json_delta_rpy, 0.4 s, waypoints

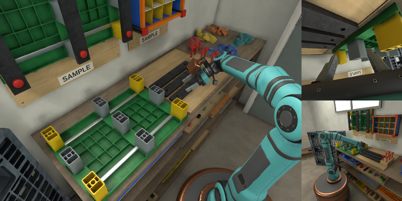R 550 -181 124, 46 63 -63, -81 58 0, 69. Camera 88 510 788, 53 -48 -70, -67 -74 1

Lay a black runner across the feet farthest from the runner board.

{"arm": {"position": {"x": 37.1, "y": -82.9, "z": -37.7}, "rotation": {"roll": -3.4, "pitch": 2.6, "yaw": 30.7}}}
